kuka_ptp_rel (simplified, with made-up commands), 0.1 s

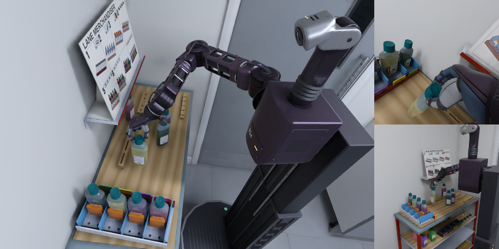R joints 78 57 -97 118 43 -55 80, 494 -147 231, -1 20 -98, 100 0 -1, 28, tips 13 17 105, 20 57 105, 5 58 106, -9 36 47, -18 35 43. Torso joints 854. Base. Camera 448 432 954, -15 -66 -73, -99 10 12

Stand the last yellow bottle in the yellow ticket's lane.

PTP_REL {A1 1.06, A2 -3.10, A3 -0.08, A4 -0.72, A5 0.34, A6 -1.97, A7 1.84}
GRIP(13.1)
SET_torso({t1 1.8})
